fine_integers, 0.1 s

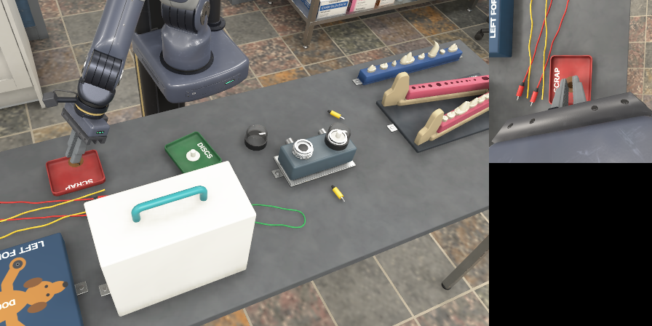R 343 -428 919, 8 -48 -87, -99 -17 1, 11. Camera 1081 -496 1756, -50 38 -78, 52 85 8
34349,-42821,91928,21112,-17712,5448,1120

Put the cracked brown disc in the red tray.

34601,-43228,91593,21121,-17710,5436,345
